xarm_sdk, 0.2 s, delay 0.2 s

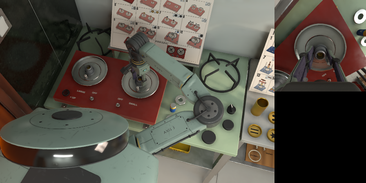R 626 73 858, 0 0 -100, -53 -85 0, 42. Base. Camera 32 -237 1918, 43 24 -87, 41 -91 -5
arm.set_servo_cartesian([625.8, 72.7, 857.7, 179.9, 0.2, -32.1])
arm.set_gripper_position(298)
base.move(0.0, 0.0, 0.0)

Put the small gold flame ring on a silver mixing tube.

arm.set_servo_cartesian([625.7, 72.7, 864.8, 179.9, 0.2, -32.1])
arm.set_gripper_position(328)
base.move(-0.1, -0.2, 0.0)
